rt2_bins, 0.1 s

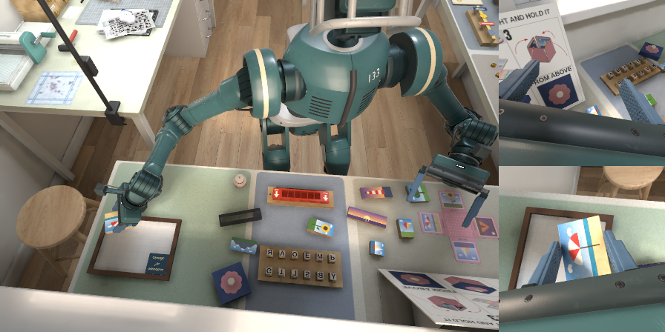R 260 -680 87, 4 -64 -77, -100 -8 1, 58. L 446 131 254, 68 -65 -34, -73 -64 -22, 110. Base. Camera 630 -332 907, -50 7 -86, 17 98 -2

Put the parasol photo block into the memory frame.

0 127 124 126 128 128 113 136 128 128 128 128 128 128 0 128 128 128
